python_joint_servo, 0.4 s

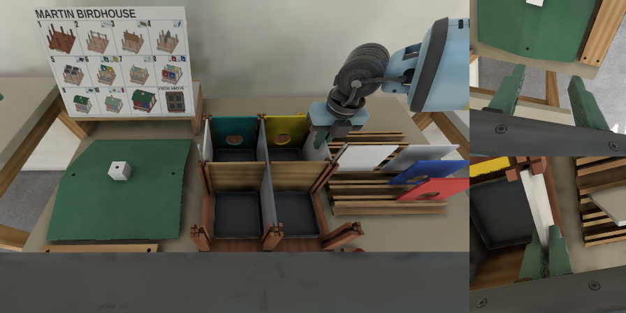R joints 134 41 -122 104 -80 68 56, 500 -226 907, 0 0 -100, 1 -100 0, 5. L joints 146 72 -100 107 -75 107 -52, 424 409 1103, -1 1 -100, -100 -2 1, 50. Torso joints 421. Base. Head 0 56. Camera 178 -1 1317, 57 0 -82, 0 -100 0
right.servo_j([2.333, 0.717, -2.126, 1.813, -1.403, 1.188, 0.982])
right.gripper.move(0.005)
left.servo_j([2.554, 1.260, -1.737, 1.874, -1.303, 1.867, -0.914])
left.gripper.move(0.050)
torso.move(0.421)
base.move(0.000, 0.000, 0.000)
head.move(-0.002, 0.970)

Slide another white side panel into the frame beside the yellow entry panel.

right.servo_j([2.332, 0.723, -2.124, 1.817, -1.401, 1.183, 0.980])
right.gripper.move(0.030)
